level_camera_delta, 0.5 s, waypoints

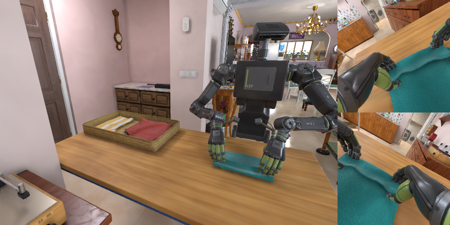R 260 466 713, 15 94 -30, -40 -22 -89, 40, tips 15 19 124, 21 74 125, 4 74 125, -12 75 122, -28 77 109. L 406 463 631, -27 96 4, 49 11 87, 40, tips 15 -19 124, 21 -74 126, 4 -74 125, -12 -75 121, -28 -77 109. Base. Camera 1295, 0 31 95, 100 1 0

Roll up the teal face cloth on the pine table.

R499506498514500494501t500500500i500500500r500500500l500500500 L498504498521500489499t500500500m500500500l500500500 B500500500
